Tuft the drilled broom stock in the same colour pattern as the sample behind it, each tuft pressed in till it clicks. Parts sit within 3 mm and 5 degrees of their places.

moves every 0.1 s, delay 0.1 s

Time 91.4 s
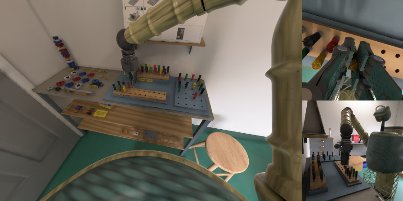C547 R470597380500600500598500480008e561489318

R501514500
R500511500
R500509500
R500509500e500505504
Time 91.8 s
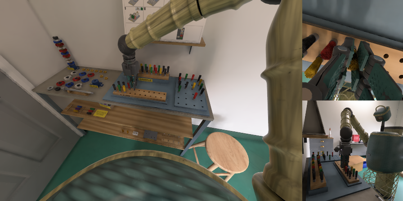C547 R471603380500600500598500480008e560491319

R500511500e500506505
R500512500e499505504
R500513500
R500514500
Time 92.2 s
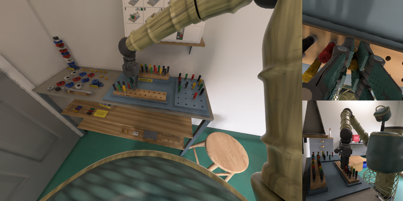C547 R471605380500600500598500480008e560493321

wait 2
R500507500
R500501500500500500512
R500500500
hold
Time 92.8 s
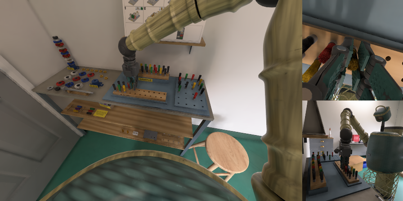C547 R471605380500600500598500480018e560492320

R500499499
hold
hold
hold
R500490500
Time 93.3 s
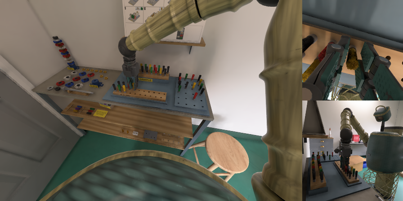C547 R471605380500600500598500480021e560492320

R500478500e505494495
R503464499e509490490
R509457498500500500513e513485485
R525463495e525484482
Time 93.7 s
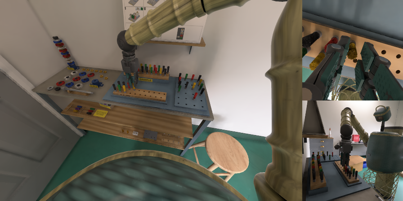C547 R471596380500600500598500480021e562489317

R541476491e537486481
R551490489e543491481
R553499489e544495482
R553504489e543497483
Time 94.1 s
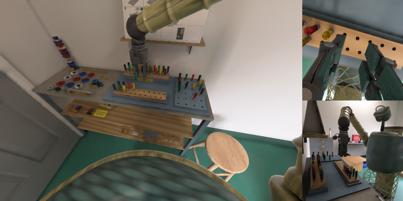C547 R487585376499600501598501480034e577483309

R554506489e542499482
R554507488e541501481
R554507488e541502480
R553506488e541503478
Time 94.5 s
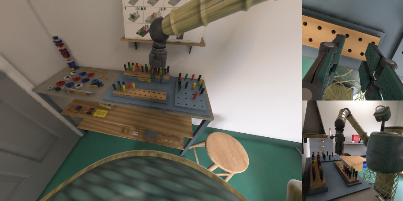C547 R511587372499600500598501480034e596482300

R553506489e539504477
R554506489e539506476
R553506489e538507476
R553506489e538509474
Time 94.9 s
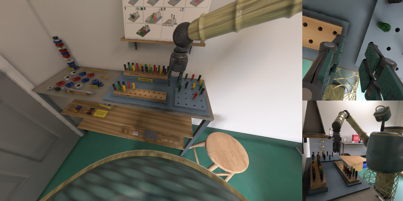C547 R534590367499600500598501480034e615484290

R553506488e536510474
R548507489e532510476
R540508492e526510480
R528508495e516508487
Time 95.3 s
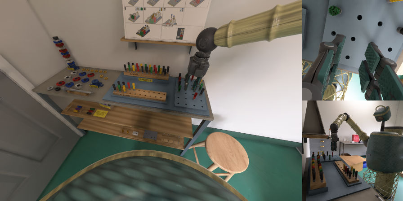C547 R557593362499600500598501480034e632489279

R517506497e509505493
R508505498e504502498
R503504499e501501500
R501502500e499500501
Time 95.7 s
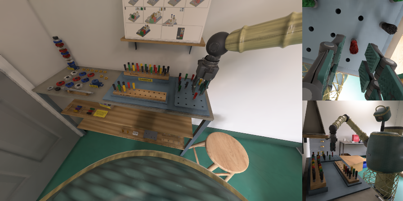C547 R566596360499600500598501480034e637491275

Re499500501
hold
hold
hold
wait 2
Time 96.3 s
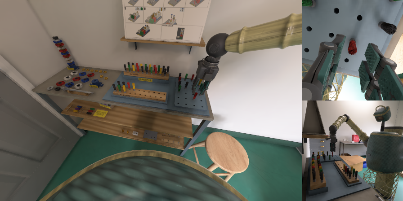C547 R566596360500600500598500480034e637491275

R499500500
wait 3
R500509500500500500491
R500519501
R500524501e500507511
